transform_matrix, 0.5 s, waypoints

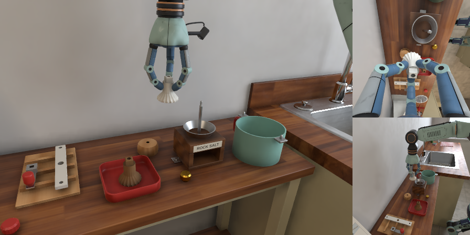R 507 16 201, 0 1 -100, -85 53 1, 20, tips 0 -15 146, 17 10 146, -17 9 146. Base. Camera -8 287 381, 79 -45 -42, -49 -87 3
matrix: -0.535 -0.845 0.000 0.507 -0.845 0.535 0.012 0.016 -0.010 0.006 -1.000 0.201; gripper: 0.020; thumb: 0.000 -0.015 0.146; index: 0.017 0.010 0.146; middle: -0.017 0.009 0.146
base: 0.000 0.000 0.000

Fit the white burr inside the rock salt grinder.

matrix: -0.536 -0.844 -0.008 0.463 -0.844 0.536 0.009 -0.052 -0.003 0.011 -1.000 0.218; gripper: 0.005; thumb: 0.000 0.000 0.138; index: -0.005 -0.002 0.133; middle: 0.004 0.000 0.134
